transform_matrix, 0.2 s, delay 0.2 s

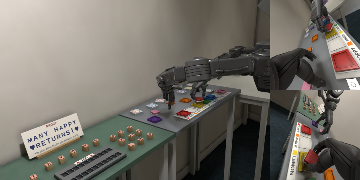R 434 73 65, -1 -1 -100, 56 83 -1, 37, tips 13 14 104, 19 64 105, 5 64 105, -8 34 48, -18 34 43. L 509 251 59, 0 0 -100, -41 91 1, 68, tips 12 1 105, 20 -79 105, 5 -80 105, -8 -34 55, -17 -33 50. Base. Camera -230 1364 555, 64 -71 -29, -75 -66 -5
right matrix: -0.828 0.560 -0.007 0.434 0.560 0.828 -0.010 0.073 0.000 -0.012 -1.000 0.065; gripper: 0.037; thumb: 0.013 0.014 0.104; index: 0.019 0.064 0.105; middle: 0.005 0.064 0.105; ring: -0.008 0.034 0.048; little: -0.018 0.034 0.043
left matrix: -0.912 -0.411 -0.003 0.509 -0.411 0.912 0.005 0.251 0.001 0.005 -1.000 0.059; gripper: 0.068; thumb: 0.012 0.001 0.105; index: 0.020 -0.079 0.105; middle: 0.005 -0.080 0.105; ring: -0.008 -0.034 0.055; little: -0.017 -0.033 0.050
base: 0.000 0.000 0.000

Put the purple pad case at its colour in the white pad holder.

right matrix: -0.962 0.272 -0.003 0.436 0.272 0.962 0.001 0.193 0.004 0.000 -1.000 0.065; gripper: 0.022; thumb: 0.014 0.032 0.101; index: 0.019 0.054 0.104; middle: 0.004 0.056 0.103; ring: -0.008 0.034 0.047
left matrix: -0.999 -0.054 -0.004 0.531 -0.054 0.999 -0.003 0.346 0.005 -0.002 -1.000 0.056; middle: 0.005 -0.079 0.105
